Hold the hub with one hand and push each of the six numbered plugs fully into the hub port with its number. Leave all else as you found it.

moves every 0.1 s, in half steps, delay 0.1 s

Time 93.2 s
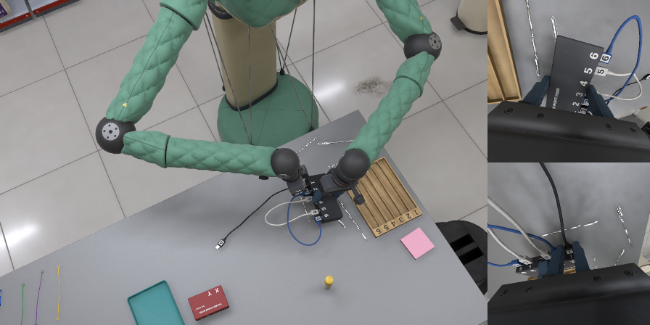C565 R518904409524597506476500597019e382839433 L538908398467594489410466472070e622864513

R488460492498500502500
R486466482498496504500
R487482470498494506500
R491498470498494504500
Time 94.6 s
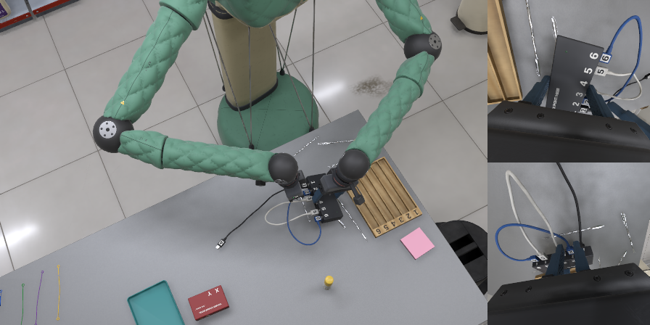C565 R515900401520598504473501596019e382835432 L538908399468594489410466473070e622864513

hold
hold
hold
R504506502500498500497
R508518502
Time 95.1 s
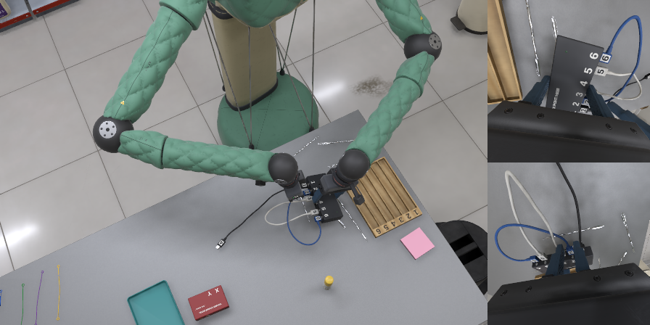C565 R515900401520598504473501596019e382835432 L538908399468594489410466473070e622864513

R510522504
R508520504
R506514502498498498500
R504508502
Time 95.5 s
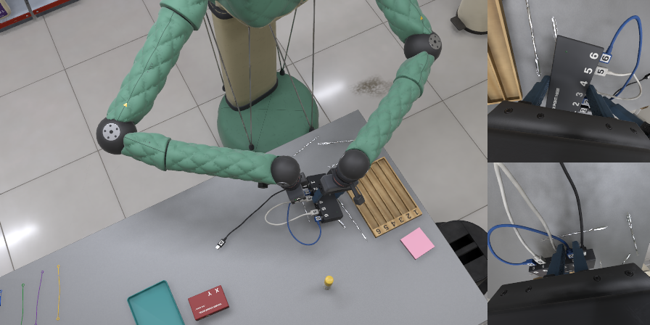C565 R517905401520598505472501596016e384838431 L538908399468594489410466473070e622864513

hold
hold
hold
R502496504500500500494
hold
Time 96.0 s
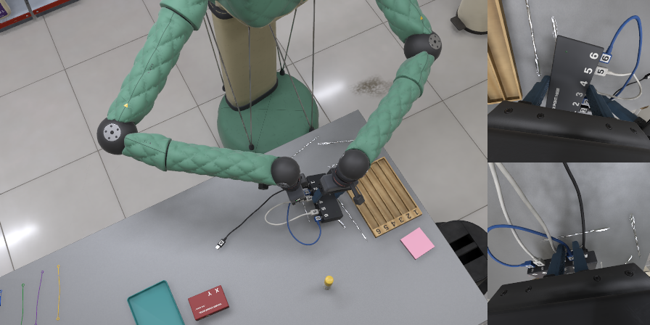C565 R517906401521598504471502596016e384839432 L538908399468594489410466473070e622864513

hold
hold
R504498504500502500500
R510502508500502498500
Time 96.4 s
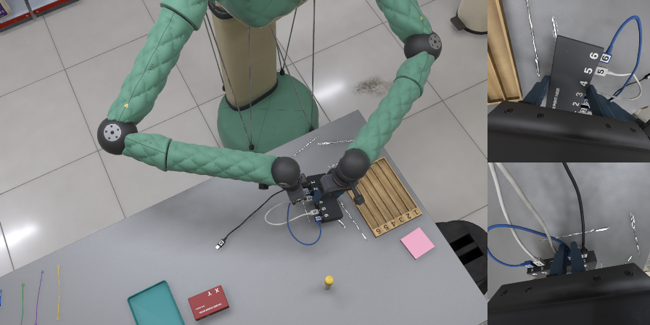C565 R517906401521598504471502596010e384839432 L538908399468594489410466473070e622864513

R516506512500502496500
R520508514500504496500
R520508514500504496500
R520506514
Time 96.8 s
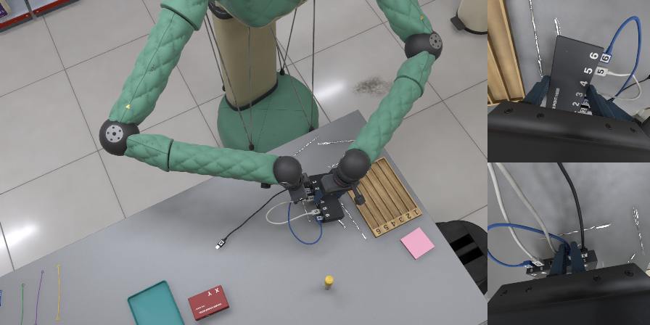C565 R520908402523597503474503597010e385840431 L539909399469595490409468474070e622864513

R518506512500500494500
R516506512502500488500
R512506510504500486500
R510504510
